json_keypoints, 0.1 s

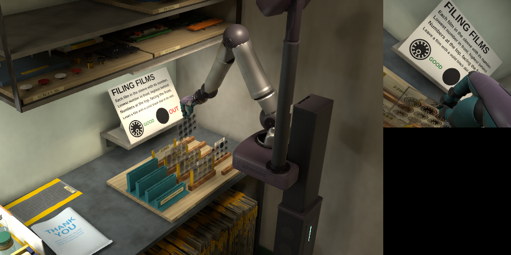R 558 -36 309, 17 -13 -98, 99 -2 17, 0, tips 15 41 124, 25 50 126, 6 52 125, -10 42 56, -22 41 51. Camera -699 1371 1275, 58 -66 -48, -75 -66 0
{"arm": {"points": [537.9, -21.2, 426.4, 548.1, -36.1, 307.4, 567.8, -36.5, 310.8], "thumb": [14.8, 41.4, 123.9], "index": [24.8, 49.6, 125.6], "middle": [6.3, 51.6, 124.7], "ring": [-9.8, 42.0, 56.1], "little": [-21.8, 41.2, 50.9]}}

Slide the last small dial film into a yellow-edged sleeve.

{"arm": {"points": [588.1, 19.4, 423.7, 599.0, 2.4, 305.0, 618.7, 1.9, 308.6], "thumb": [21.1, 81.1, 99.3], "index": [16.5, 27.0, 112.9], "middle": [4.1, 33.9, 113.6], "ring": [-10.0, 41.8, 56.6], "little": [-21.3, 40.8, 51.6]}}
